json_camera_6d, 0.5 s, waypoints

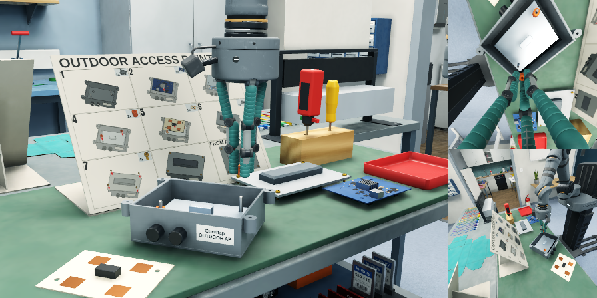R 29 27 734, -1 97 24, -95 -9 30, 12. Camera 314, 1 -97 -24
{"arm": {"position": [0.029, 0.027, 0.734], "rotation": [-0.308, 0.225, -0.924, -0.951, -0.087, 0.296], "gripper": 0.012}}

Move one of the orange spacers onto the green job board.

{"arm": {"position": [0.033, 0.052, 0.821], "rotation": [-0.307, 0.222, -0.925, -0.952, -0.081, 0.296], "gripper": 0.007}}
